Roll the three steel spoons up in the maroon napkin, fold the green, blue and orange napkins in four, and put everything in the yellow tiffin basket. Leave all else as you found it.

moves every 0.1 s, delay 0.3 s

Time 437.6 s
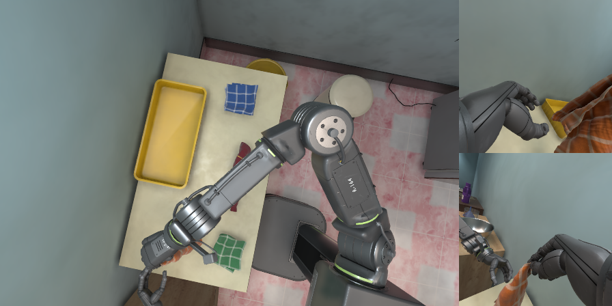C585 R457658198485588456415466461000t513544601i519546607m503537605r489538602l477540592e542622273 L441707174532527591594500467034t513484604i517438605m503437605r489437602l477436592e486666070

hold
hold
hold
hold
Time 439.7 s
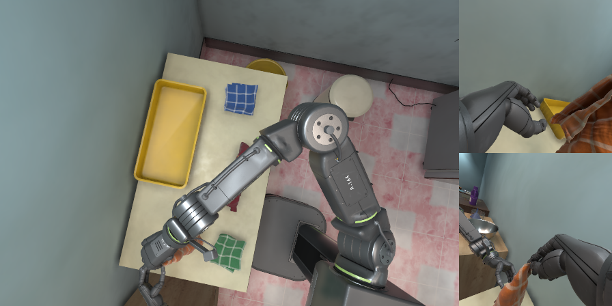C585 R458658198487588455416466457000t513544601i519546607m503537605r489538602l477540592e542624274 L441708178533526591594500466023t513477603i517442605m503440604r489439602l476437592e485668073

L502501510
hold
hold
L502500500
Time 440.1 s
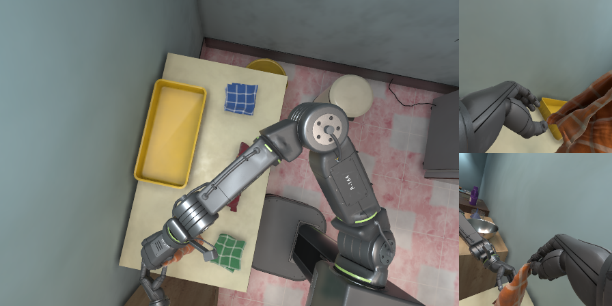C585 R458658198487588455416466457000t513544601i519546607m503537605r489538602l477540592e542624274 L442709183533526591594500466028t513481604i517440606m503440605r489439602l476437592e484670076

hold
hold
L501500501502500499500
L502502504503501499500
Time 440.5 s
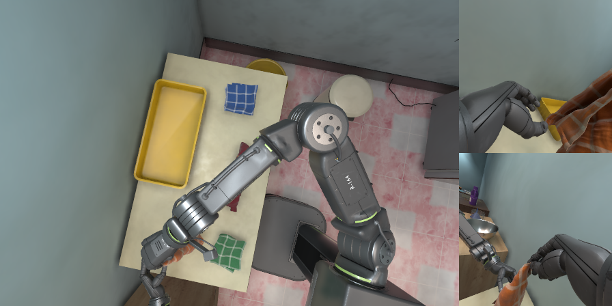C585 R458658198487588455416466457000t513544601i519546607m503537605r489538602l477540592e542624274 L442709184533526591594500466029t513481604i517440606m503440605r489439602l476437592e484671077

L502504507505501498500
L503506509506502498500
L503506510506502498500
L504506511506502498500
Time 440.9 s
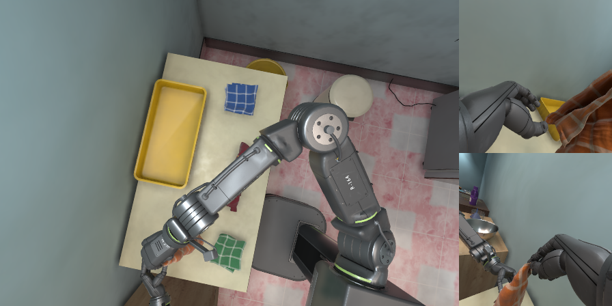C585 R458658198487588455416466457000t513544601i519546607m503537605r489538602l477540592e542624274 L442709185533524591594500466029t513481604i517440606m503440605r489439602l476437592e484672077

L504505511505501498500
L505503511504501499500
L505502512
L505501512
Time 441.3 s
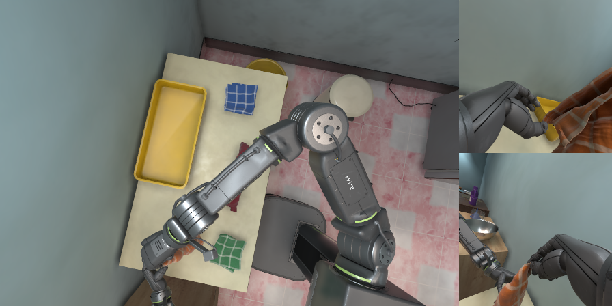C585 R458658198487588455416466457000t513544601i519546607m503537605r489538602l477540592e542624274 L443711188536517592593500464029t513481604i517440606m503440605r489439602l476437592e483675081

L505500511
L505500509
L505499507
L504499505
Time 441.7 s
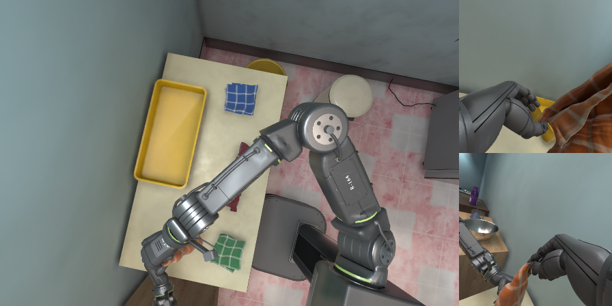C585 R458658198487588455416466457000t513544601i519546607m503537605r489538602l477540592e542624274 L444712192537514592593500463029t513481604i517440606m503440605r489439602l476437592e483677084

hold
hold
hold
hold
